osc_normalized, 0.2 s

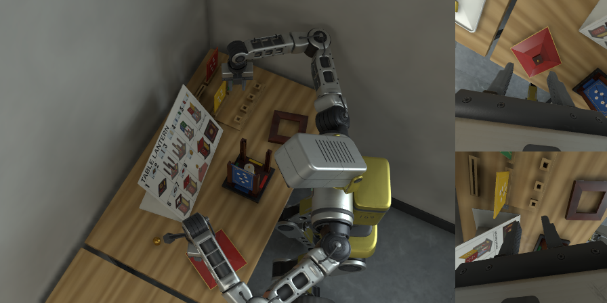R 386 -418 211, 0 1 -100, -99 -13 0, 36. L 450 220 238, 0 0 -100, 0 -100 0, 60. Base. Camera 297 698 1856, 5 -45 -89, -100 -10 -1

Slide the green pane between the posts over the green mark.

[0.049, -0.331, -0.024, 0.002, 0.000, -0.284, 0.34, 0.000, 0.000, 0.000, 0.000, 0.000, 0.000, -0.08, 0.000, 0.000, 0.000]
